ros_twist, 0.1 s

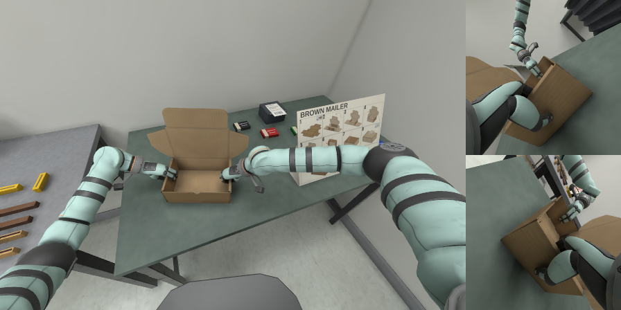R 494 -37 36, 25 -2 -97, 16 99 2, 3, tips 12 33 102, 18 48 103, 5 49 104. L 515 193 47, 11 -32 -94, 6 95 -31, 8, tips 12 -31 102, 17 -50 104, 4 -52 104. Base. Head -5 42. Camera 129 -7 591, 67 -7 -74, -9 -100 1

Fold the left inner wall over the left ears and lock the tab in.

right_twist: {linear: {x: 0.000, y: 0.000, z: 0.000}, angular: {x: 0.00, y: 0.00, z: 0.00}}
right_gripper: {position: 0.000}
right_thumb: {thumb_x: 0.000, thumb_y: 0.000, thumb_z: 0.000}
right_index: {index_x: 0.000, index_y: 0.000, index_z: 0.000}
right_middle: {middle_x: 0.000, middle_y: 0.000, middle_z: 0.000}
left_twist: {linear: {x: 0.003, y: -0.005, z: -0.020}, angular: {x: 0.39, y: -0.15, z: 0.11}}
left_gripper: {position: 0.000}
left_thumb: {thumb_x: 0.002, thumb_y: -0.033, thumb_z: -0.024}
left_index: {index_x: 0.000, index_y: 0.019, index_z: -0.017}
left_middle: {middle_x: 0.000, middle_y: 0.000, middle_z: 0.000}
cmd_vel: {linear: {x: 0.000, y: 0.000}, angular: {z: 0.00}}
head: {pan: 0.00, tilt: 0.00}
